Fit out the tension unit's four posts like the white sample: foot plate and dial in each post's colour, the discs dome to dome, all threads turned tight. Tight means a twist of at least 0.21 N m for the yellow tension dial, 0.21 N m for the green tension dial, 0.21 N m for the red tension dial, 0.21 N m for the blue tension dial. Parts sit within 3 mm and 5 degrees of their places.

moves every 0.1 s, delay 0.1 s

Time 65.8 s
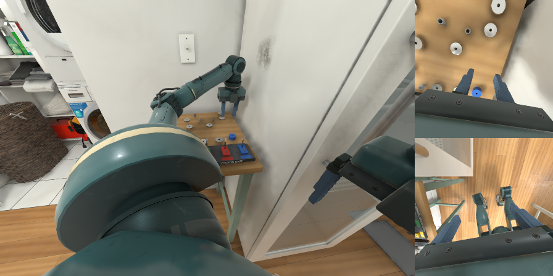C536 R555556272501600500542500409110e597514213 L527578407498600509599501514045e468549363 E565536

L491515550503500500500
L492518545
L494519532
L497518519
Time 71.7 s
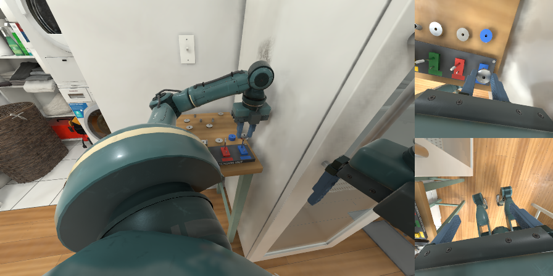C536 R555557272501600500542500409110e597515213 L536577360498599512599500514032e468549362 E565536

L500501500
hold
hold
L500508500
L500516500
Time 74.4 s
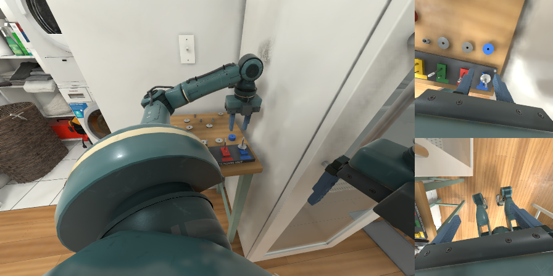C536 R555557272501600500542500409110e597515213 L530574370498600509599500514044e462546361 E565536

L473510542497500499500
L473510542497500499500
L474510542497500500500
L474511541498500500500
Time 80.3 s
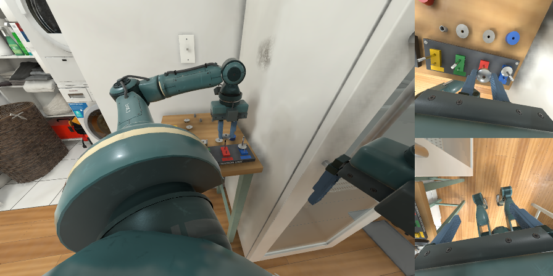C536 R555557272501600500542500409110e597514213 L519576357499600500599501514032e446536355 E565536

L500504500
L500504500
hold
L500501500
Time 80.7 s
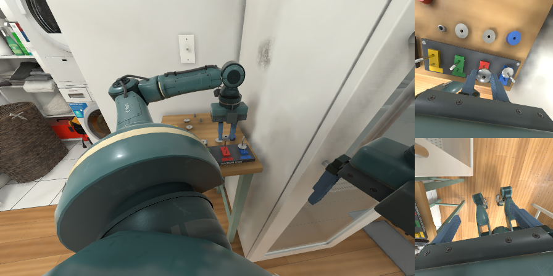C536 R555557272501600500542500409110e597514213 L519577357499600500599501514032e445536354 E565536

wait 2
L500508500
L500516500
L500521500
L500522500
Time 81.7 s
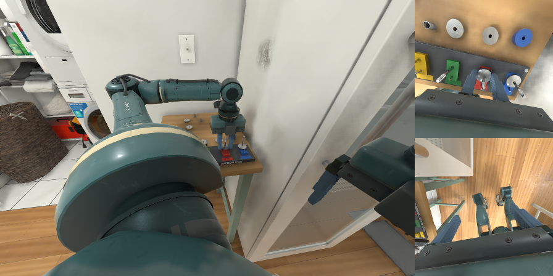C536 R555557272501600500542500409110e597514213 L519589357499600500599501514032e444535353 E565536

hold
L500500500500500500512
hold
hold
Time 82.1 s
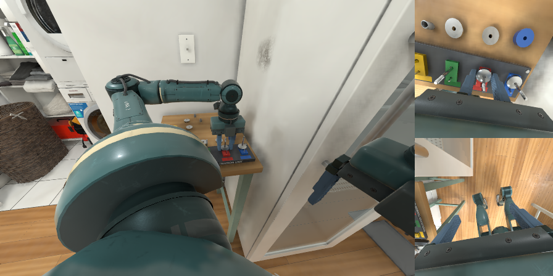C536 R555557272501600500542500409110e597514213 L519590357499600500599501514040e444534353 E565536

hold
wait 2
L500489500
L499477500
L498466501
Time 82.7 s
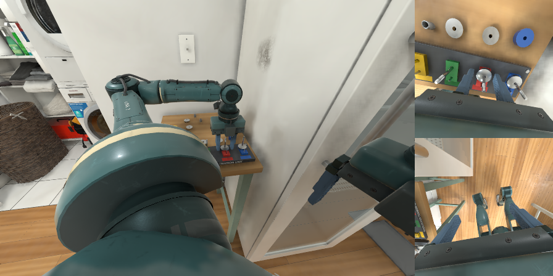C536 R555557272501600500542500409110e597514213 L519588357499600500599501514044e444535353 E565536

L496463505
L490470516e496500498
L482482527e489496493
L474495538e482492488
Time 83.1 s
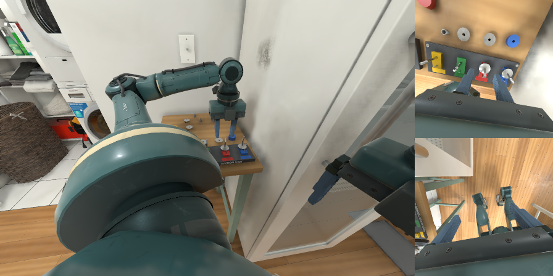C536 R555557272501600500542500409110e597514213 L517574360500600500599500514044e444535353 E565536

L470503543
L468508546500500500500
L469509546
L469509546
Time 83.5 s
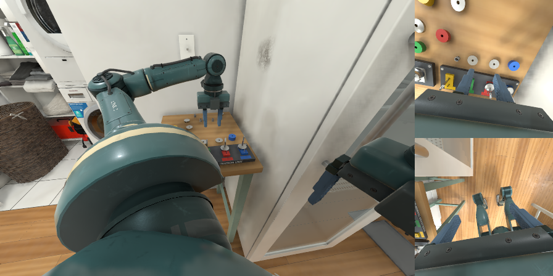C536 R555557272501600500542500409110e597514213 L505574377499600500599501514044e437531348 E565536

L469509546
L469509546
L469509546
L469509546
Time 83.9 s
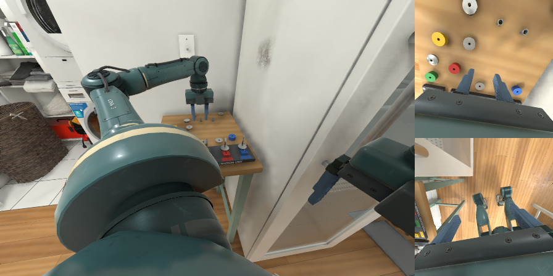C536 R555557272501600500542500409110e597514213 L492578396499600499599501514044e436530347 E565536

L470510546
L471513544
L473517541
L481520530
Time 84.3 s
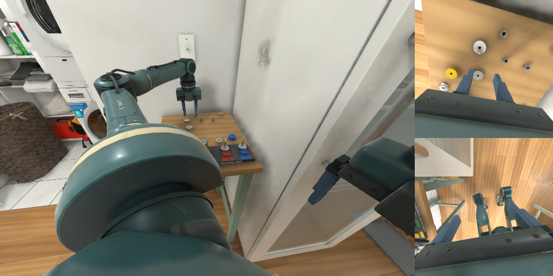C536 R555557272501600500542500409110e597514213 L479582415499600499599501514044e441533351 E565536

L490520517
L496513508
hold
hold
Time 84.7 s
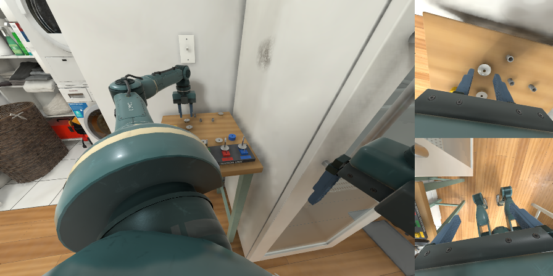C536 R555557272501600500542500409110e597514213 L473589423499600500599501514044e445536354 E565536

hold
hold
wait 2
L500507500
L500513500
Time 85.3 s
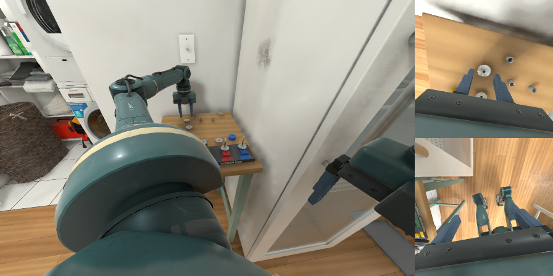C536 R555557272501600500542500409110e597514213 L473589424499600500599501514044e445536354 E565536

L501516500
L501514500
L500508500
hold
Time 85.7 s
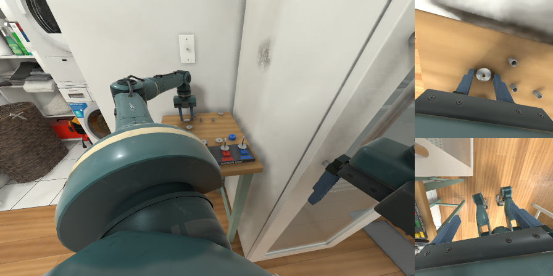C536 R555557272501600500542500409110e597514213 L473595424499600500599501514044e445536354 E565536

L500500500
L500500500500500500492
hold
hold
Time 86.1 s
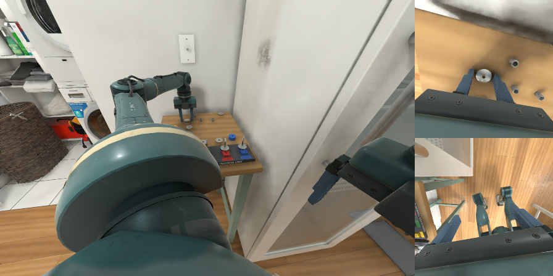C536 R555557272501600500542500409110e597514213 L473596424499600500599501514042e445536354 E565536

L500500500500500500492
hold
L500500500500500500492
hold
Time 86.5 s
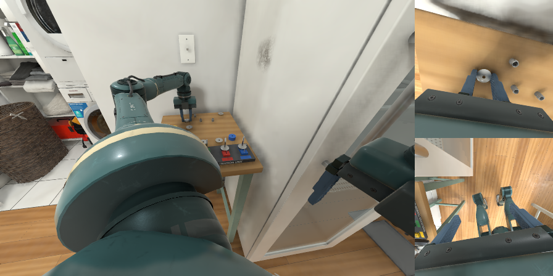C536 R555557272501600500542500409110e597514213 L473596424499600500599501514032e445536354 E565536

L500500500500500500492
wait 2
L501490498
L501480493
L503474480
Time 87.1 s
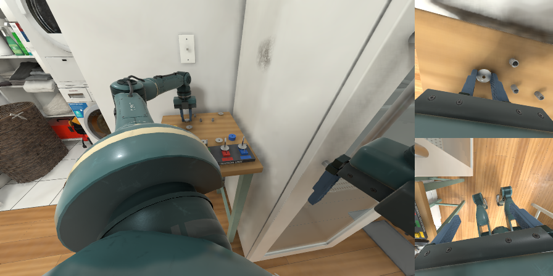C536 R555557272501600500542499409110e597514213 L473595423499600500599501514031e445536354 E565536

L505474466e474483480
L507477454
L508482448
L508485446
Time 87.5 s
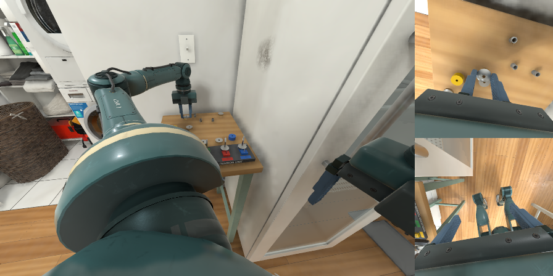C536 R555557272501600500542499409110e597514213 L475584411499600501599501514032e436529347 E565536

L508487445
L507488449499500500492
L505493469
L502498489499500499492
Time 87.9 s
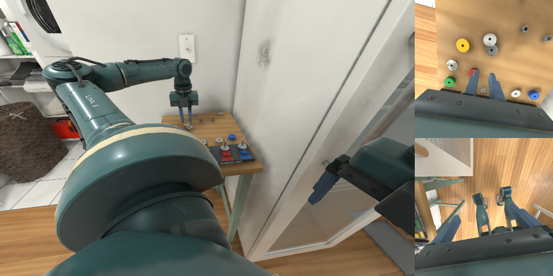C536 R555557272501600500542499409110e597514213 L479578389499600501599501514018e426523335 E565536

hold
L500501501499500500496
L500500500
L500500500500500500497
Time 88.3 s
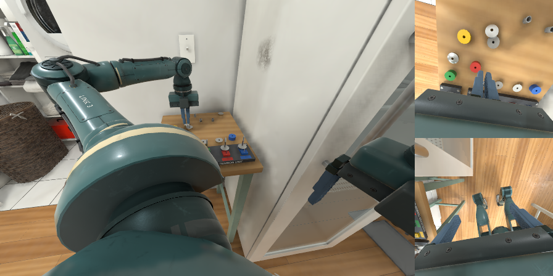C536 R555557272501600500542500409110e597514213 L479578386499600500599500514002e425522334 E565536

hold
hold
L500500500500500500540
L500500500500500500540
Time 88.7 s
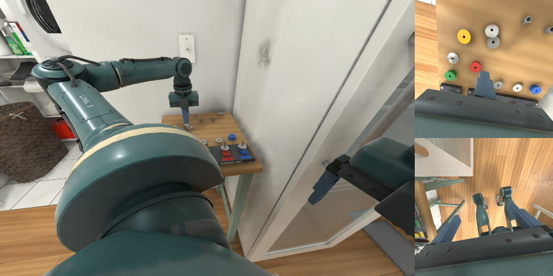C536 R555557272501600500542500409110e597514213 L479578386499600500599500514000e425522334 E565536

L500500500500500500540
L500500500500500500540
L500500500500500500537
hold
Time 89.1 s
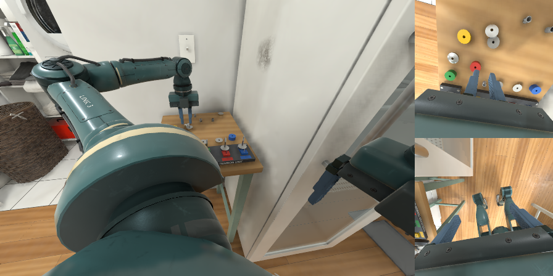C536 R555557272501600500542500409110e597514213 L479578386499600500599500514028e425522334 E565536

hold
hold
hold
L500502506498498500492
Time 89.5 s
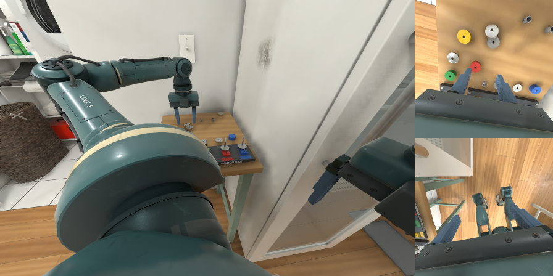C536 R555557272501600500542500409110e597514213 L479578386499600500599500514056e425522334 E565536

L499504512496495499500
L498506517494491498493
L498507519492488498500
L498507520491487498500
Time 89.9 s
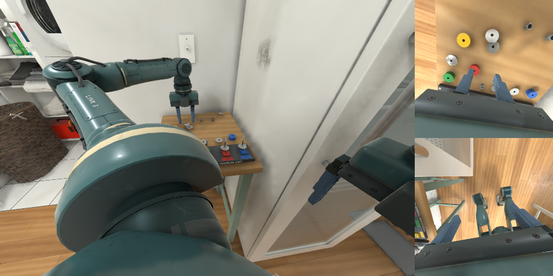C536 R555557272501600500542500409110e597514213 L479579390501600495598500521045e427523337 E565536

L499507520490486497500
L499507520491486497500
L499507520491486496500
L498508521492487496500
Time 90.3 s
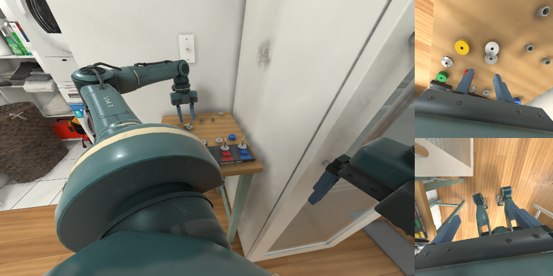C536 R555557272501600500542500409110e597514213 L478582399507598482592501540045e434528345 E565536

L497510521493488496500
L495512518495491497500
L494512514497495498500
L496508508
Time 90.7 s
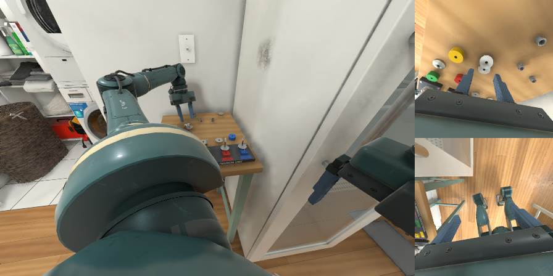C536 R555557272501600500542500409110e597514213 L477586407516595474584501555045e441533351 E565536

hold
hold
hold
hold
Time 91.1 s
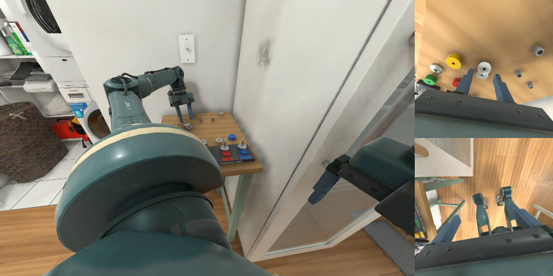C536 R555557272501600500542500409110e597514213 L476588409517595473583501556045e443534353 E565536

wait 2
L499506500
L499513501
L500516501
L500514500
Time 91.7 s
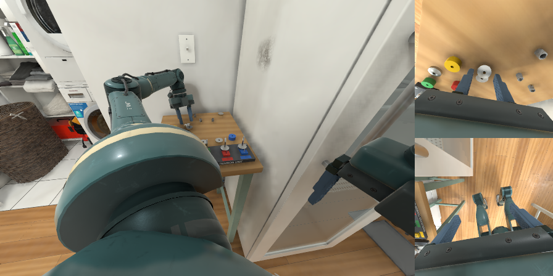C536 R555557272501600500542500409110e597514213 L475592409517595473583501556045e443535353 E565536

L500509500
hold
hold
L500500500500499500492
hold
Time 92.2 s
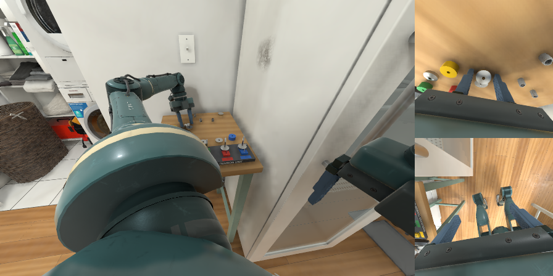C536 R555557272501600500542500409110e597514213 L475595409517595473583501556045e443535353 E565536

L500500500500500500500
L500499500500500500492
hold
L500500500500500500492
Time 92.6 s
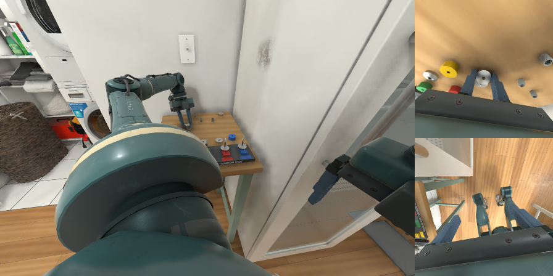C536 R555557272501600500542500409110e597514213 L475595409517595473582501557032e443535353 E565536

hold
L500500500500500500492
hold
hold
L501491498
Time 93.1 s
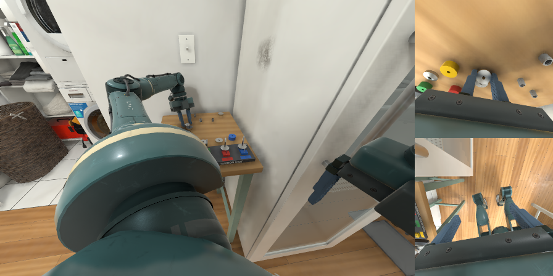C536 R555557272501600500542500409110e597514213 L475595409517595473582501557031e443535353 E565536

L502482495500501500500
L507476485502503501500
L512475474504505503500
L516477464507508504500
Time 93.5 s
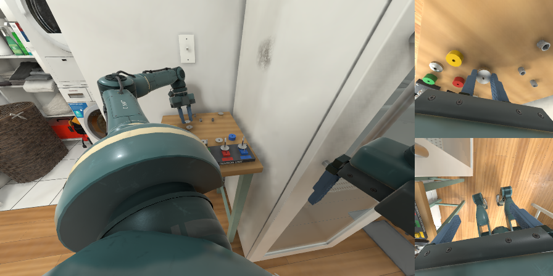C536 R555557272501600500542499409110e597514213 L477587405515596475584501554031e440533351 E565536

L518481460508511505500
L519486459510512505500
L519488461511513505500e485490483
L518488461511513504500e487493485
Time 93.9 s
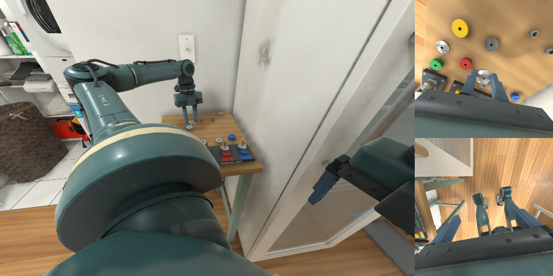C536 R555557272501600500542499409110e597514213 L485580389505599487591501541031e432525342 E565536

L518488462511513504500
L519488461511513503500
L521489459510512503500
L521491458509510502500
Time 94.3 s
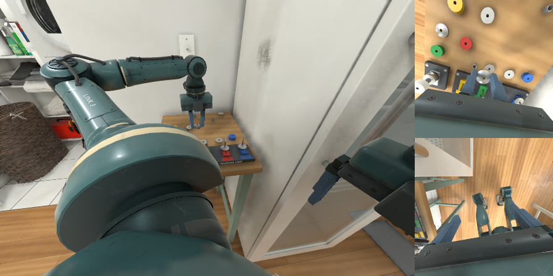C536 R555557272501600500542499409110e597514213 L493575373499600503597500523031e427522337 E565536

L521495459507508501500
L517500466
L512504475e505505507
L506503487
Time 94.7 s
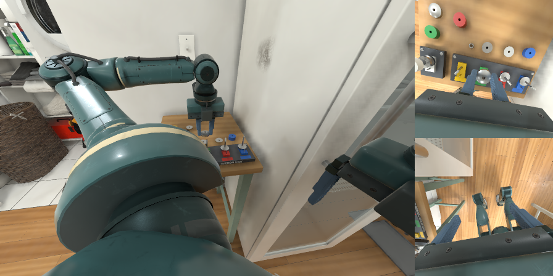C536 R555557272501600500542499409110e597514213 L500573357498599512599500514031e427521337 E565536

hold
L501500500
hold
hold
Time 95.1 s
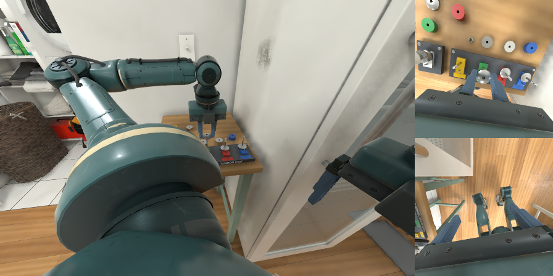C536 R555557272501600500542500409110e597514213 L502574355498599511599500514031e428522338 E565536

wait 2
L500502500
L500504500
L500505499
L500505499
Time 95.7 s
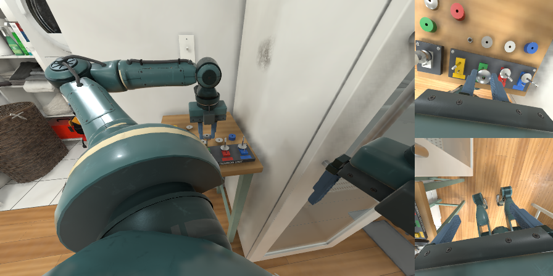C536 R555557272501600500542500409110e597514213 L502575355498599511599500514031e428522338 E565536

L500504500
L500504500
L500504500
L500504500
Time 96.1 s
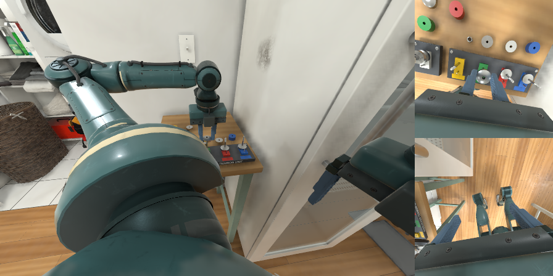C536 R555557272501600500542500409110e597514213 L502577355498599511599500514031e428522338 E565536

hold
L500501500
hold
hold
L500507500
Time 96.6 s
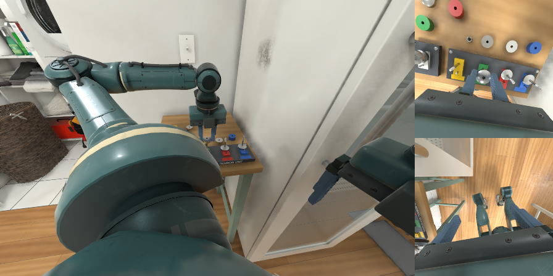C536 R555557272501600500542500409110e597514213 L502578355498599511599500514031e428522338 E565536

L500516500
L500522500
L500522500
L500519500
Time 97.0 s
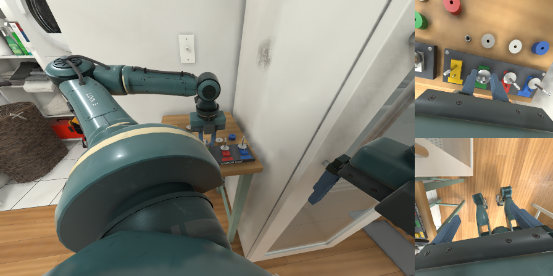C536 R555557272501600500542500409110e597514213 L502584355498599511599500514031e428521338 E565536

L500515500
L500508500
hold
hold
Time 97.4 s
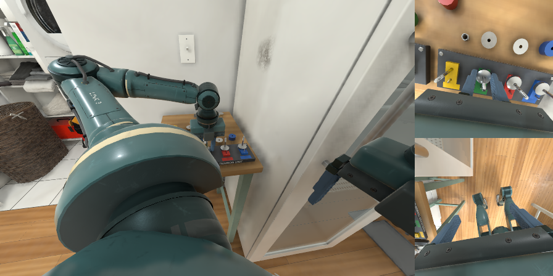C536 R555557272501600500542500409110e597514213 L501589355498599511599500514031e429521338 E565536

L500500500500500500512
hold
hold
hold
hold
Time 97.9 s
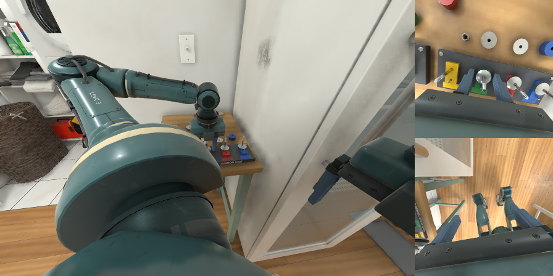C536 R555557272501600500542500409110e597514213 L501589355498599511599500514043e429521338 E565536

hold
L500490500
L500478499
L499467500
L496464502499500500503e495502496
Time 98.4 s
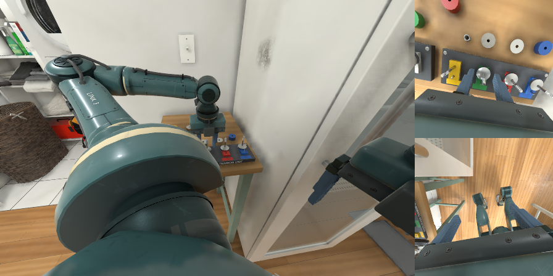C536 R555557272501600500542500409110e597514213 L501583355498599511599500514043e429521338 E565536

L486472508498500500500
L474483515498500500500
L463496522497500500500
L458505526497500500500
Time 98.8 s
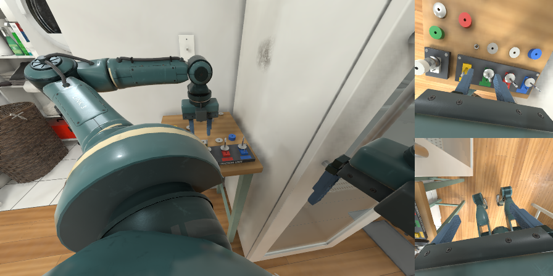C536 R555557272501600500542500409110e597514213 L494573359499600509599500514046e424521333 E565536

L456511527497500500500
L455512527497500500500
L455513527497500500500
L456514527497500500500e493507491
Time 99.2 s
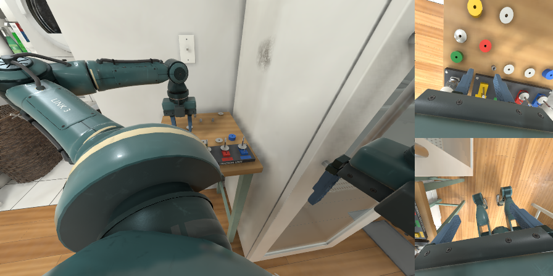C536 R555557272500600500542500409110e597514213 L475578371499600503599500514046e418520322 E565536

L458516526498500500500
L461519524498500500500
L472521517
L485520510
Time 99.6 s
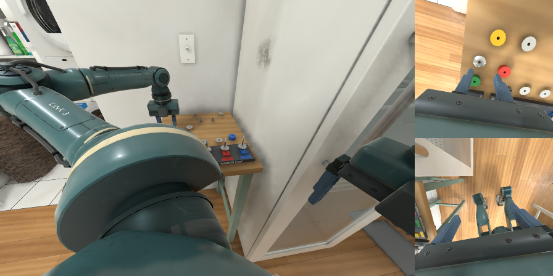C536 R555557272500600500542500409110e597514213 L458585381500600499599500514046e415522320 E565536

L494512504
hold
L500500500
hold
hold
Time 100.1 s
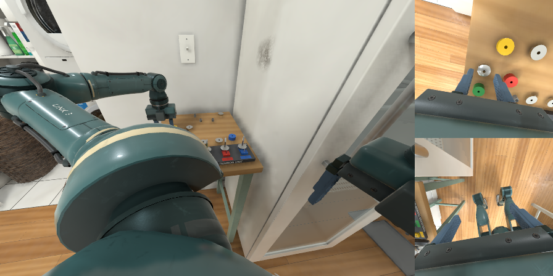C536 R555557272501600500542500409110e597514213 L456589382499600500599501514046e415523320 E565536

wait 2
L500507500
L501513500
L501516500
L500513500
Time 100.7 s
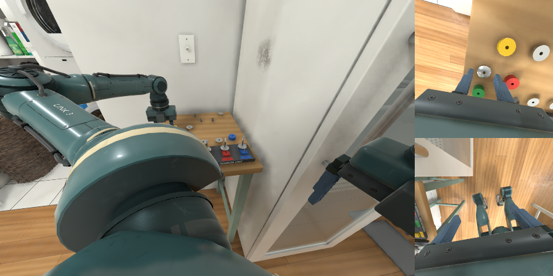C536 R555557272501600500542500409110e597514213 L456592382499600500599501514046e415524321 E565536

L500508500
hold
hold
L500500500500500500492
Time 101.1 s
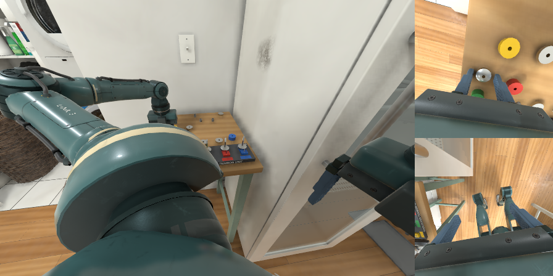C536 R555557272501600500542500409110e597514213 L456596382499600500599501514046e416524321 E565536

hold
L500500500500500500492
L500500500500500500492
L500500500500500500492
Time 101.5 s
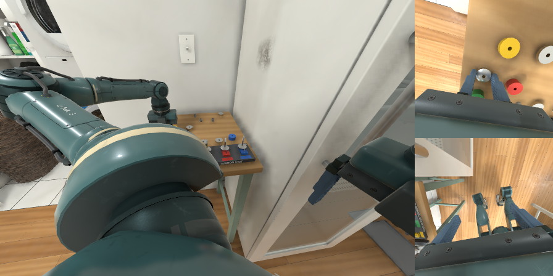C536 R555557272501600500542500409110e597514213 L456596382499600500599501514034e416524321 E565536

hold
hold
L500500500500500500492
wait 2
L501491499
L503481497
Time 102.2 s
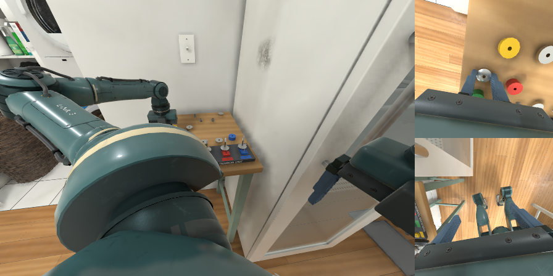C536 R555557272501600500542500409110e597514213 L456595382499600500599501514032e416524321 E565536

L510473489
L518471480
L525472472e497495491
L529474468
